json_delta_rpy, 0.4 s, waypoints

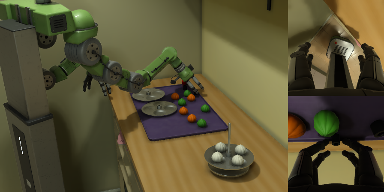R 765 -158 888, 53 -28 -80, 47 88 0, 33, tips 19 -25 147, 18 24 147, -18 24 147, -18 -24 147. L 344 194 901, 0 0 -100, 31 -95 0, 126, tips 18 74 147, 18 -74 147, -18 -74 147, -18 74 147. Base. Camera -632 -1531 1663, 55 74 -38, 78 -62 -6

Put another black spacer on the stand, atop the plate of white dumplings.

{"right": {"position": {"x": 0.2, "y": 0.3, "z": 1.2}, "grip": 0.14, "thumb": {"thumb_x": 0.0, "thumb_y": 4.1, "thumb_z": -1.0}, "index": {"index_x": 0.0, "index_y": -5.8, "index_z": -1.0}, "middle": {"middle_x": 0.0, "middle_y": -4.8, "middle_z": -1.0}, "ring": {"ring_x": 0.0, "ring_y": 5.7, "ring_z": -1.0}}, "left": {"position": {"x": 0.2, "y": 0.2, "z": -0.1}, "rotation": {"roll": 0.1, "pitch": 0.2, "yaw": -0.2}}, "base": {"forward": 0.2, "left": -0.2, "turn_left": 0.0}}
